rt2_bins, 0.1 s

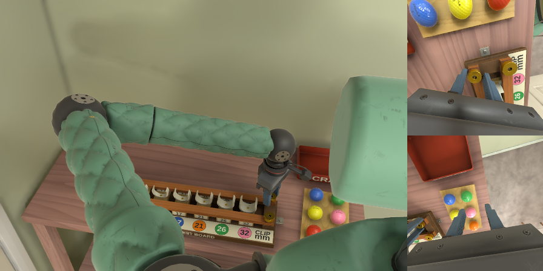R 617 -252 143, 0 1 -100, -26 -97 -1, 44. L 624 -14 63, 0 0 -100, -74 67 0, 37. Base. Camera -148 223 1022, 74 -4 -67, -6 -100 -1

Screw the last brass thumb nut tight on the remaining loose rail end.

0 128 128 128 128 128 128 152 128 128 128 128 128 133 212 128 128 128
